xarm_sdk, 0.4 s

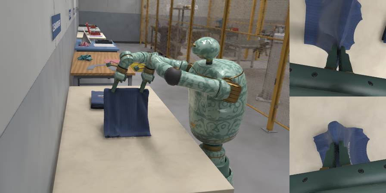R 640 -149 257, 35 -8 -93, -10 -99 4, 8. L 467 -128 258, 25 -17 -95, -11 -98 15, 6. Base. Camera 889 1484 741, -25 -92 -30, -97 25 5
right.set_servo_cartesian([639.7, -148.6, 257.3, 177.3, -21.1, -5.0])
right.set_gripper_position(62)
left.set_servo_cartesian([466.6, -127.7, 258.0, 171.3, -15.5, -4.0])
left.set_gripper_position(48)
base.move(0.0, 0.0, 0.0)

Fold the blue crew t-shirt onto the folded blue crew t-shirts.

right.set_servo_cartesian([648.0, -179.5, 311.5, 175.7, -21.2, -6.0])
right.set_gripper_position(64)
left.set_servo_cartesian([475.0, -152.9, 311.5, 165.6, -15.4, -3.8])
left.set_gripper_position(33)
base.move(0.1, 0.1, 0.0)
